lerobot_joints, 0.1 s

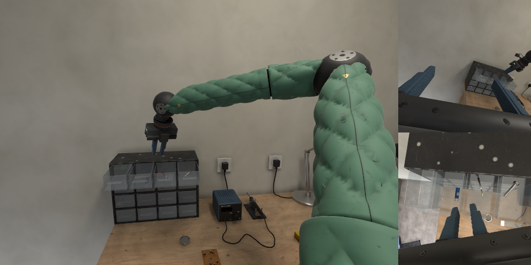R joints -5 126 6 108 -73 59 50, 704 -596 144, 41 -13 -90, -42 -90 -6, 21. L joints 55 21 -20 128 -128 72 24, 697 21 262, 65 -76 -7, -75 -65 11, 110. Torso joints 626. Camera 108 -88 362, 60 -78 -18, -79 -61 -1
{"right_j1.pos": -5.5, "right_j2.pos": 126.1, "right_j3.pos": 5.9, "right_j4.pos": 107.6, "right_j5.pos": -73.3, "right_j6.pos": 59.2, "right_j7.pos": 50.2, "right_grip.pos": 19, "left_j1.pos": 55.4, "left_j2.pos": 20.7, "left_j3.pos": -19.8, "left_j4.pos": 127.8, "left_j5.pos": -127.8, "left_j6.pos": 71.6, "left_j7.pos": 24.0, "left_grip.pos": 100, "t1.pos": 625.9}

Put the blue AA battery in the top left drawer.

{"right_j1.pos": -13.2, "right_j2.pos": 131.4, "right_j3.pos": 9.2, "right_j4.pos": 102.7, "right_j5.pos": -67.8, "right_j6.pos": 63.3, "right_j7.pos": 53.1, "right_grip.pos": 19, "left_j1.pos": 55.4, "left_j2.pos": 20.7, "left_j3.pos": -19.8, "left_j4.pos": 127.8, "left_j5.pos": -127.8, "left_j6.pos": 71.6, "left_j7.pos": 24.0, "left_grip.pos": 100, "t1.pos": 625.9}
